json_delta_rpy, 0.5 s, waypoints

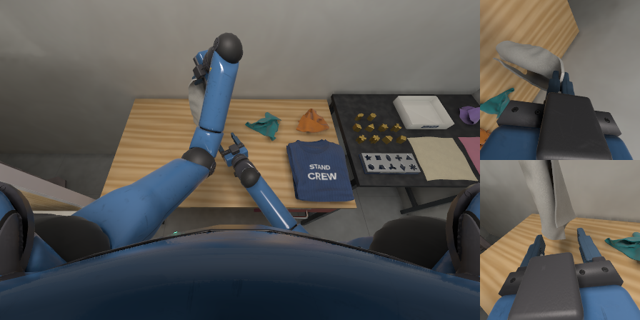R 537 65 1067, 87 46 -17, 47 -88 0, 66. L 660 155 1276, 38 55 -74, 65 41 64, 7. Base. Head 0 63. Camera 94 0 1743, 46 0 -89, 0 -100 0

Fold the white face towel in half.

{"right": {"position": {"x": 0.2, "y": 27.8, "z": 3.5}, "rotation": {"roll": 0.4, "pitch": 0.0, "yaw": -5.2}}, "left": {"position": {"x": 3.9, "y": 8.3, "z": -1.1}, "rotation": {"roll": 0.1, "pitch": 0.1, "yaw": 2.9}, "grip": 0.05}, "base": {"forward": 0.0, "left": -0.1, "turn_left": 0.0}}
